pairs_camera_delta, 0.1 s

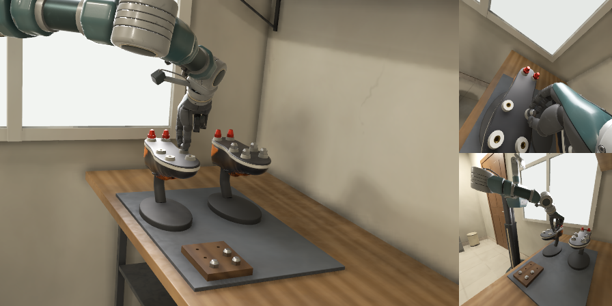R -109 -23 1383, -10 96 24, -22 -26 94, 12, tips 14 33 124, 24 61 125, 6 59 125, -10 43 56, -22 42 51. Base. Camera 533, 10 -96 -25

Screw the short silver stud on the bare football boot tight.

position x=+0 y=-1 z=-1 rotation rx=+0.3 ry=-3.5 rz=-1.0 grip=+1 thumb thumb_x=+0 thumb_y=-1 thumb_z=+0 index index_x=+0 index_y=+1 index_z=+0 middle middle_x=+0 middle_y=+1 middle_z=+0 ring ring_x=+0 ring_y=-1 ring_z=+0 little little_x=+1 little_y=-1 little_z=+1 | base forward=+0 left=+0 turn_left=+0.0
